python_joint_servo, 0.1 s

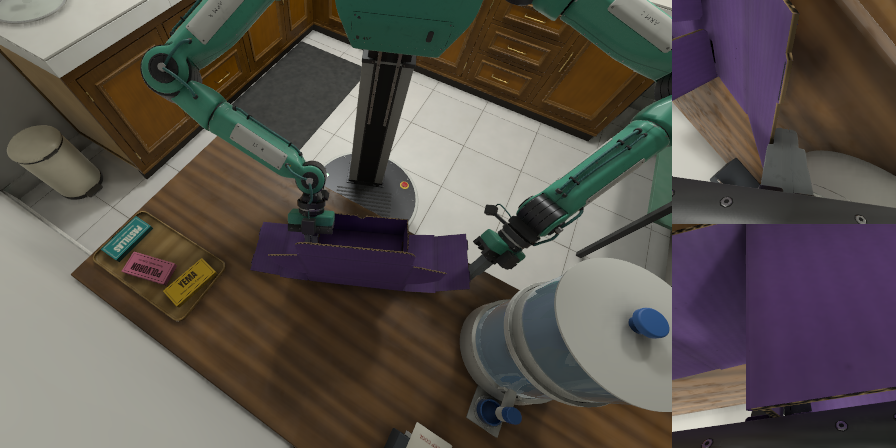R joints 64 38 -103 104 14 -58 96, 616 -141 38, 67 9 -74, -3 100 9, 3. L joints 74 57 -108 100 66 -19 63, 621 253 74, 48 -47 -74, -1 84 -54, 0. Torso joints 766. Base. Camera 910 -56 806, -46 -4 -89, -14 99 3
right.servo_j([1.111, 0.668, -1.791, 1.810, 0.250, -1.014, 1.672])
right.gripper.move(0.003)
left.servo_j([1.292, 0.998, -1.893, 1.742, 1.160, -0.325, 1.107])
left.gripper.move(0.000)
torso.move(0.766)
base.move(0.000, 0.000, 0.000)

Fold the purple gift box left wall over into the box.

right.servo_j([1.104, 0.656, -1.797, 1.800, 0.230, -1.032, 1.671])
right.gripper.move(0.000)
left.servo_j([1.272, 0.987, -1.794, 1.830, 0.919, -0.499, 1.315])
